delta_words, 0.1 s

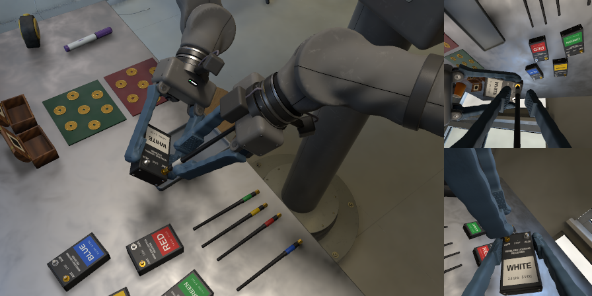R -67 529 349, -31 38 -87, -77 -64 -1, 54. L -14 493 334, -64 76 -1, 4 3 -100, 27. Camera 722, 6 81 58, 100 -8 0

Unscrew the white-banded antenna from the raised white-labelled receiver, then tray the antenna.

R right 0 close 9 L right 0 close 27
